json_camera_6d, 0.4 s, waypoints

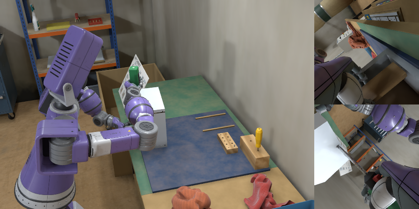R -80 -115 1833, 57 -48 66, -78 -8 62, 0, tips 12 46 119, 21 50 120, 2 50 123, -12 51 120. L -98 117 1921, 98 -16 13, -20 -54 82, 33, tips 13 -20 125, 19 -68 125, 3 -68 124, -14 -66 121. Base. Camera 1999, -6 -87 -49
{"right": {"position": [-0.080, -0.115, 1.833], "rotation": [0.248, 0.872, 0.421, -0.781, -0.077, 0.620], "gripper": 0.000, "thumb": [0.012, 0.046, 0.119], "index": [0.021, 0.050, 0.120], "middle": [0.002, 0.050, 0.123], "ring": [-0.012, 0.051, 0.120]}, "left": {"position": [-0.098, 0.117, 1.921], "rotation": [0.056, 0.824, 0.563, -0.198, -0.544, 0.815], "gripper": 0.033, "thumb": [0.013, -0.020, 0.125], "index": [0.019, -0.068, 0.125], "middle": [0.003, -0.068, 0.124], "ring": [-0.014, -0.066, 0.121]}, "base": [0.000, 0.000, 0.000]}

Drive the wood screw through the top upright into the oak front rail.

{"right": {"position": [-0.080, -0.108, 1.838], "rotation": [0.242, 0.869, 0.431, -0.772, -0.096, 0.628], "gripper": 0.000, "thumb": [0.022, 0.081, 0.096], "index": [0.020, 0.039, 0.114], "middle": [0.004, 0.040, 0.118], "ring": [-0.011, 0.049, 0.119]}, "left": {"position": [-0.098, 0.119, 1.925], "rotation": [0.049, 0.824, 0.564, -0.217, -0.542, 0.812], "gripper": 0.018, "thumb": [0.019, -0.072, 0.100], "index": [0.020, -0.036, 0.111], "middle": [0.004, -0.057, 0.121], "ring": [-0.013, -0.062, 0.120]}, "base": [0.000, 0.000, 0.000]}
